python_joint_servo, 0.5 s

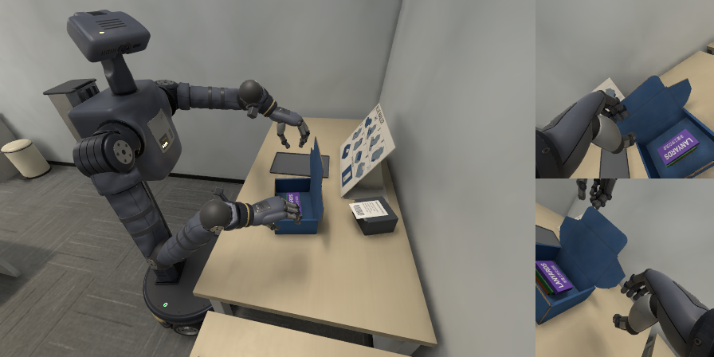R joints 10 13 19 125 45 -79 -24, 523 -266 195, 43 19 -88, 80 37 47, 42, tips 14 18 124, 21 75 125, 4 75 125, -13 75 122, -27 77 109. L joints 78 14 -65 103 36 -98 64, 568 -22 305, 18 -1 -98, -98 12 -18, 30, tips 15 -24 124, 21 -68 125, 4 -69 125, -12 -71 121, -27 -73 110. Torso joints 662. Base. Camera 513 -735 721, -5 79 -62, 100 2 -6
right.servo_j([0.174, 0.224, 0.332, 2.178, 0.792, -1.385, -0.418])
right.gripper.move(0.042)
right.move_thumb(0.014, 0.018, 0.124)
right.move_index(0.021, 0.075, 0.125)
right.move_middle(0.004, 0.075, 0.125)
right.move_ring(-0.013, 0.075, 0.122)
right.move_little(-0.027, 0.077, 0.109)
left.servo_j([1.363, 0.248, -1.129, 1.801, 0.634, -1.719, 1.110])
left.gripper.move(0.030)
left.move_thumb(0.015, -0.024, 0.124)
left.move_index(0.021, -0.068, 0.125)
left.move_middle(0.004, -0.069, 0.125)
left.move_ring(-0.012, -0.071, 0.121)
left.move_little(-0.027, -0.073, 0.110)
torso.move(0.662)
base.move(0.000, 0.000, 0.000)

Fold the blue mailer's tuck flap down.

right.servo_j([0.173, 0.224, 0.332, 2.182, 0.791, -1.387, -0.416])
right.gripper.move(0.041)
right.move_thumb(0.015, 0.018, 0.124)
right.move_index(0.020, 0.076, 0.125)
left.servo_j([1.415, 0.201, -1.103, 1.535, 0.633, -1.555, 0.943])
left.gripper.move(0.032)
left.move_thumb(0.015, -0.023, 0.124)
left.move_index(0.021, -0.070, 0.125)
left.move_middle(0.004, -0.070, 0.125)
left.move_ring(-0.012, -0.070, 0.121)
